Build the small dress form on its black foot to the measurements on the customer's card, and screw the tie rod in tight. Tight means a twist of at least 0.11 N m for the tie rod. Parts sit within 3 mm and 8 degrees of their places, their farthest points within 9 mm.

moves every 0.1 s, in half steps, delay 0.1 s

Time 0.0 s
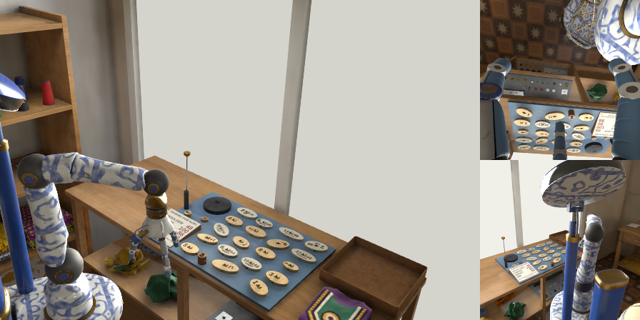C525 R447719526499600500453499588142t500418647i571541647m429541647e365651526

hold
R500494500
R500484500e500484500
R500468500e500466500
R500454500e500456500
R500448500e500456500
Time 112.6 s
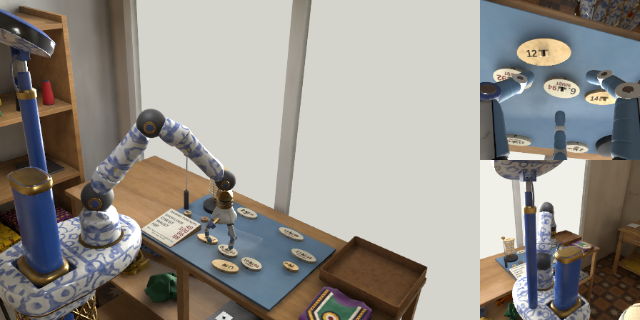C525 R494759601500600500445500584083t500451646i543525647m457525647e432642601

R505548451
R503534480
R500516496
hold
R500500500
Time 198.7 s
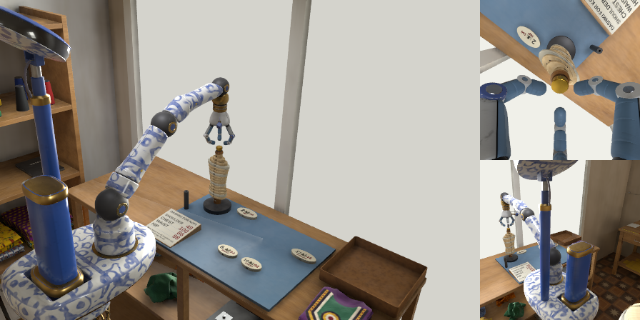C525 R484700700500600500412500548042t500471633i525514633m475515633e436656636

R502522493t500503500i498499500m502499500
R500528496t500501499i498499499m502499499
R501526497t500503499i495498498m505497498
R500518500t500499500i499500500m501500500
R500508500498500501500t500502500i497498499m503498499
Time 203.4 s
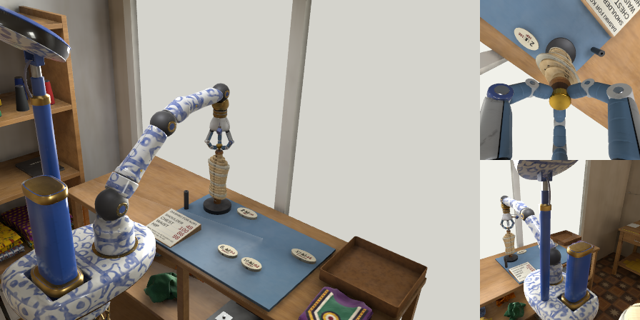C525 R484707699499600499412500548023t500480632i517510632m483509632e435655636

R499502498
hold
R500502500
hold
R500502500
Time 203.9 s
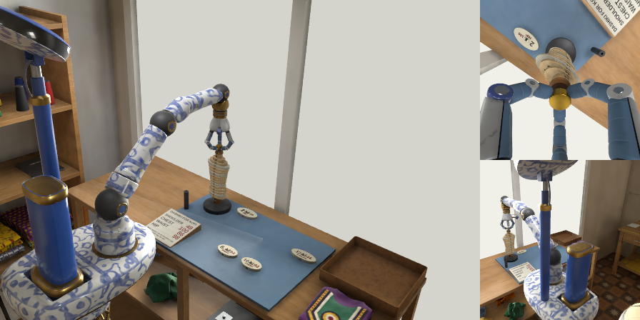C525 R484707699499600499412500548023t500481632i517510632m483509632e435655636

R500498500
R501498497
hold
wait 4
R500498500502500499500
hold
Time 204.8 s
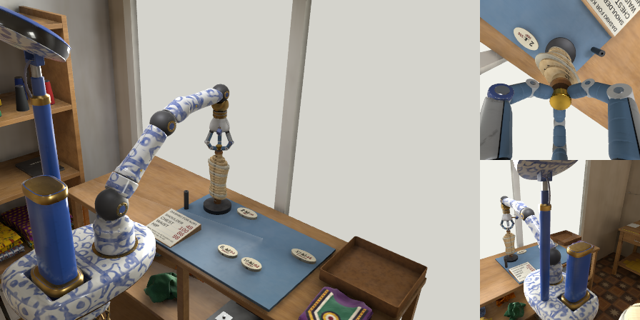C525 R484707699500600499412500548023t500481632i517510632m483509632e435655636

hold
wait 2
R499500498
R500502500501502502500
R500502500501504502500
R502502499500504500500
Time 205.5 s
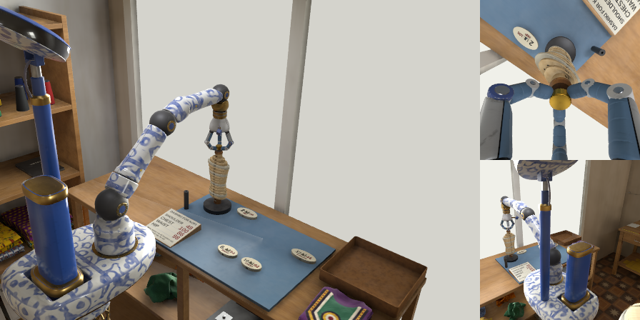C525 R484708699499600500413499549023t500481631i517510632m483509632e435654635

R500502500500508500500
R500502500500520500500
R500502500500534500500
R500502500500564500500
R500500500500592500500
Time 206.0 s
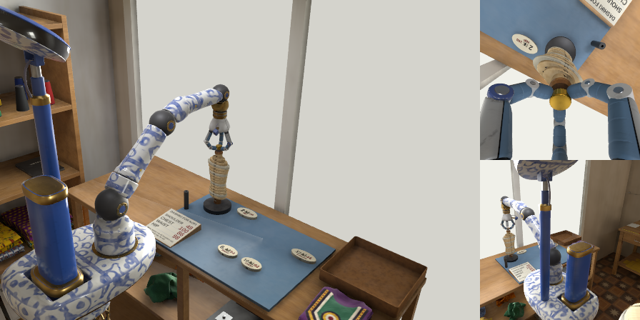C525 R484708699499600500424500565023t500481631i517509632m483509632e435654636

R500500500500604500500
R500502500500606500500
R500502500502606499500
R500500500502606499500
R500500500501608502500
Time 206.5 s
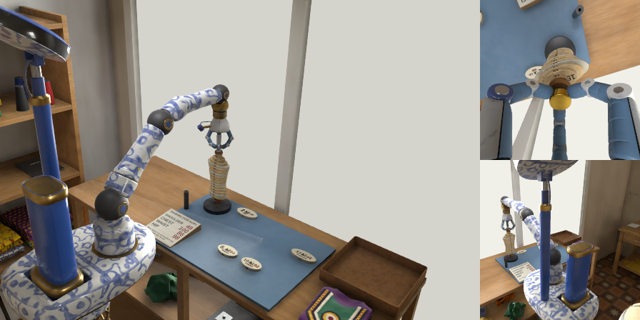C525 R484708699500600500509500600023t500481631i517509632m483509632e432654637

R500500500501606502500
R500500500500606500500
R500502500500608500500
R500500500500608500500
R500500500500606500500
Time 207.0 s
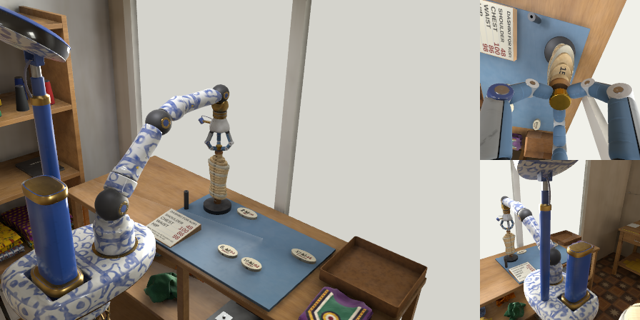C525 R484708699499600500588501547023t500481631i517509632m483509632e431655639

R501502502500606500500m508497496
R500502500502606499500
R500502500502606499500
R501500502500606500500
R501500502500606500500
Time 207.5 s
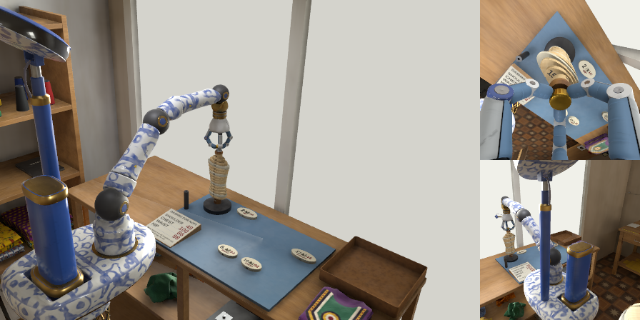C525 R484708699500600500589500453023t500481631i518509632m484509632e428655641

R501502502500606500500
R500502500500606500500
R500500500500606500500
R500500500501606502500
R502502499501602502500
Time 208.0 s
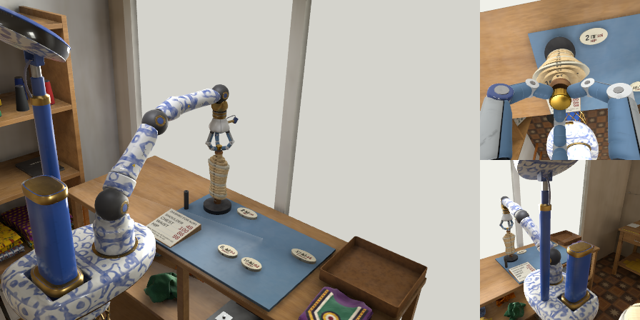C525 R484708699500600500511500401023t500481632i518509632m484509632e426657643

R502502499500586500500
R500500500500564500500
R500500500500536500500
hold
hold
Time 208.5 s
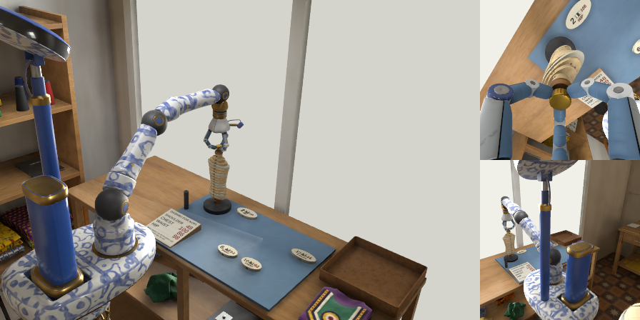C525 R484708699499600500454500411023t500481632i518509632m484509632e426658644

R502502499t500502499i494497496m506497496
Rt500501500i498499499m502499499
R502502499500498500500t500499500i501500500m499500500
Rt500499500i501501500m499501500
R500500500500496500500t500498500i502501500m499501500
R500500500500492500500t500497500i502501500m498501500
R500500500500480500500t500497500i502501500m498502500
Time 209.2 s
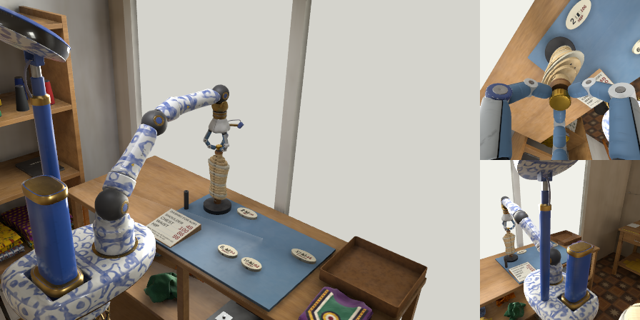C525 R484708699500600500455500411026t500479632i519510632m482510632e426658644

R502498499500464500500
R502498499500434500500i501501500m498502500
R500498500500406500500
R500498500500392500500t500500501i500501501
R500500500499390498500
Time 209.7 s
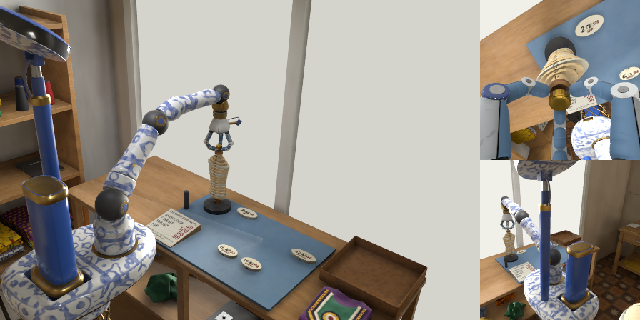C525 R484708699499600500502500400032t500476632i521511632m479512632e427657643

R500500500499390498500
R499500498500390500500
R501498497500390500500
R500498500500390500500
R500500500500390500500
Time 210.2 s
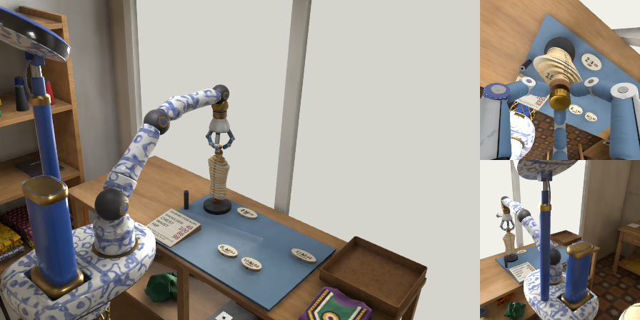C525 R484708699500600500586500449033t500476633i521512633m479512632e429655640

R500500500500390500500
R500500500500388500500
R500500500500390500500
R500500500500390500500
R500498500499390498500
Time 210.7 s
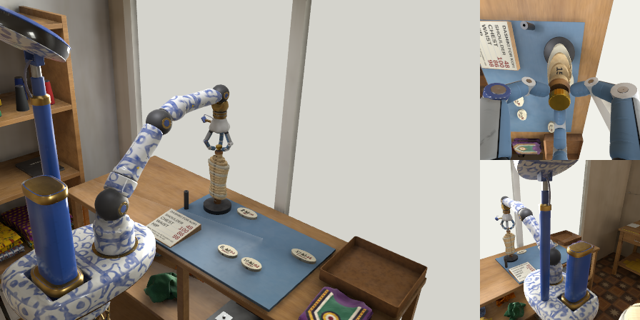C525 R484708699499600500589500546033t500476633i521512633m479512632e431654638

R500498500499390498500
R500500500498390501500e503504497
R502500499498390501500
R500500500500388500500
R499500498500390500500
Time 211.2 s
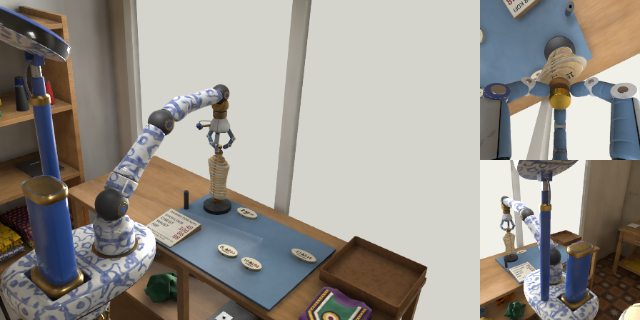C525 R484708699499600500507500600033t500476633i521512633m479512632e433655637

R499500498499390498500
R500500500499390498500
R500500500500390500500
R500498500500390500500
R500500500500390500500
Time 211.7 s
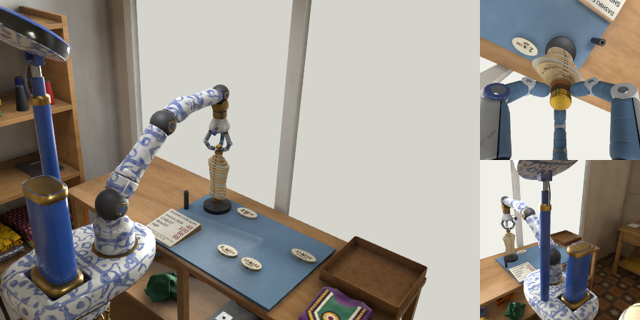C525 R484708699499600500419500559033t500476633i521512633m479512632e436654634

R500500500499390498500
R502500499499392498500
R500498500500412500500
R500500500500436500500
R500500500500464500500
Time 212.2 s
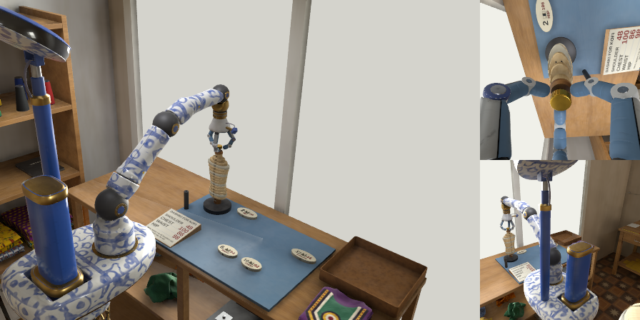C525 R484708699499600500405500468033t500476633i521512633m479512632e438654633

hold
hold
hold
Rt500505500i495497500m504498500
R499500498500502500500
Rt500505500m504498500
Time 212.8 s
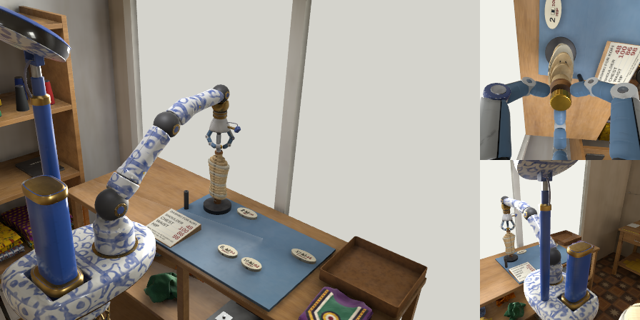C525 R484708699499600500412500453031t500477633i520511633m479512632e439654632

R500500500500502500500t500503500i499500499m500500501
R500500500500504500500t500500498i497498497m503498498
R500500500500508500500t500502497i493496496m506496496
R500500500500520500500t500504496i491495494m509495494
R500498500500536500500i492496495m508495495
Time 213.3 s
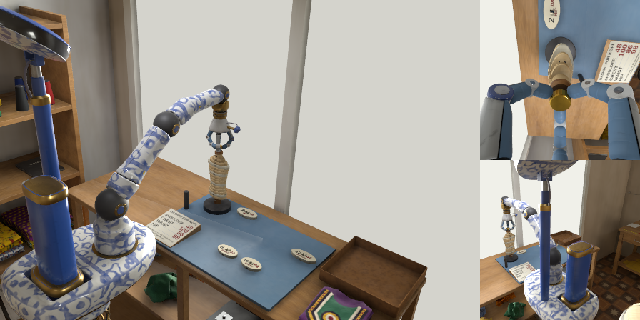C525 R484708699499600500410499457024t500480632i517509632m482511632e439654632

R500498500500566500500t500504498i492497496
R500498500500594500500
R500498500500606500500
R500498500500610500500
R500498500500610500500
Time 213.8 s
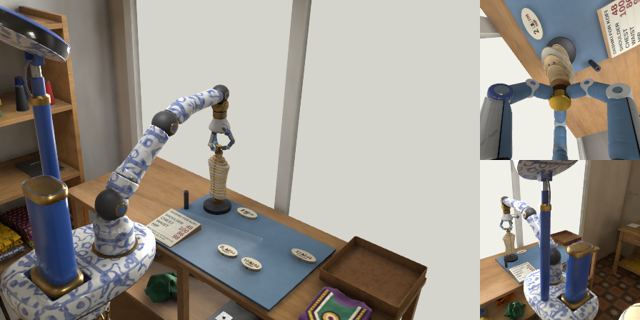C525 R484708699500600500402500521023t500481631i517509632m483510632e437654633

R501498502500610500500
R501498502503610501500
R500498500503610501500
R502498499500610500500
R502498499500610500500
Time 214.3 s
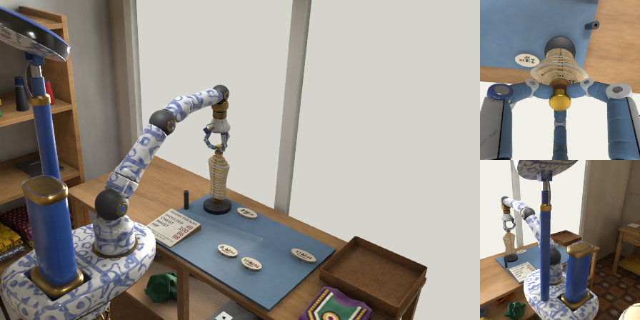C525 R484708699499600500466499594023t500481631i517508632m483510632e435654635

R500498500500610500500
R502498499501610502500e488504513
R502498499501610502500
R502498499500610500500
R502498499500610500500
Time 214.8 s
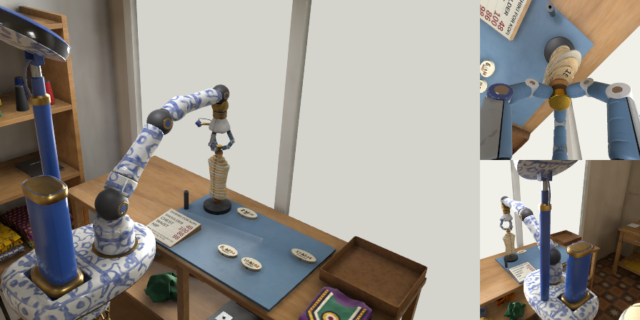C525 R484708699499600500562501579023t500480632i517508632m483510632e432654638

R500498500500610500500
R500498500500610500500
R500498500500610500500
R499498498500610500500
R501498497500610500500
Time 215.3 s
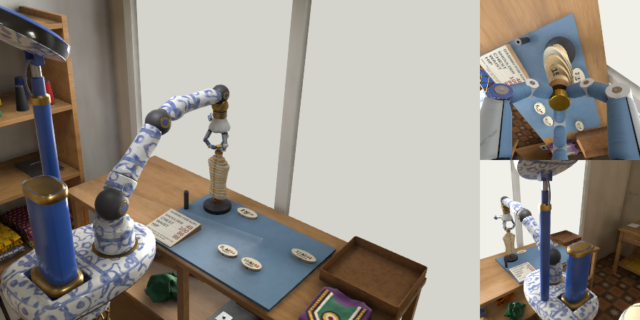C525 R484708700499600500599501490023t500480632i517508632m483510632e430655640

R500498500500610500500
R500498500502610499500t500504498i491498495m506495495
R500498500502610499500
R499498498500610500500
R499498498500610500500
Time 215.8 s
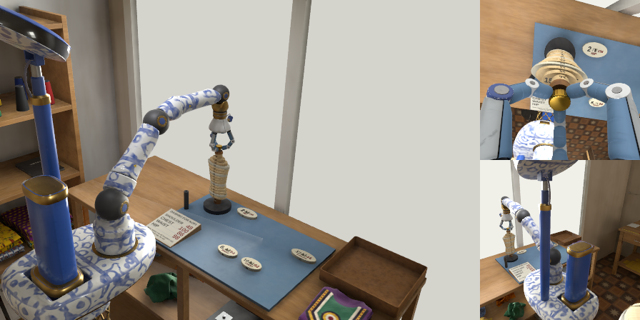C525 R484708699500600500544500410023t500480632i516509632m482509632e428656642

R498498501500606500500
R498498501500588500500
R498498501500564500500
R498498501500534500500
R498498501500512500500
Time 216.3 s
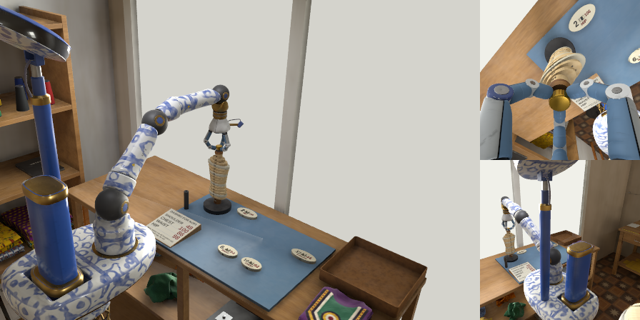C525 R484708699500600500461500408023t500481632i516509632m482509632e426657644

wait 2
Rt500502499i496499498m504498498
Rt500501500i499500500m501500500
R498498501500498500500t500499500i501500500m499500500
R500498500500496500500t500498500i501501500m498500500
R499500498500494500500t500497499i501501499m498501499
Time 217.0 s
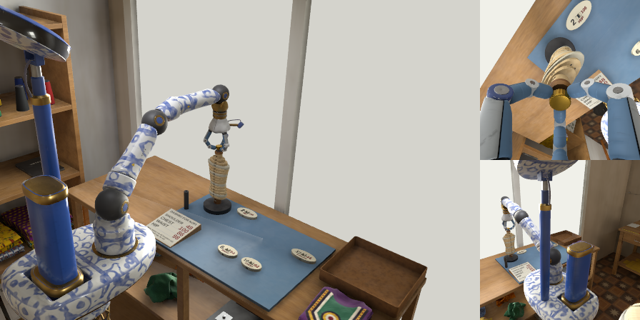C525 R484708699500600500456500410025t500480632i518510633m482510632e426657644

R499500498500492500500i502501499m498501499
R497500499500482500500t500498500e500502504
R500500500500466500500
R500500500500434500500t500499501i502501500m500501501
R502498499500406500500m500501501
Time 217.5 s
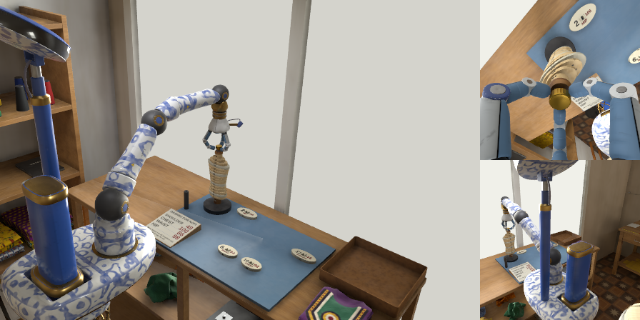C525 R484708699500600500471500404030t500477632i520511632m479511631e426657644

R499500498500392500500
R500500500500390500500
R500500500500390500500i500501500
R502498499499390498500
R500498500499388498500
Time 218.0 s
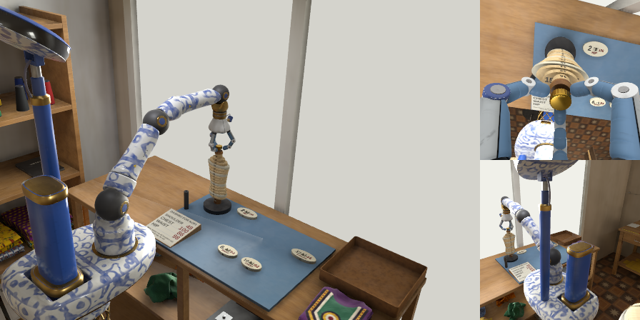C525 R484708699499600500560501420032t500476632i521512632m479512632e428656641

R500500500500390500500
R502500499500390500500t500499500
R499500498500390500500
R499498498500390500500
R500498500500390500500
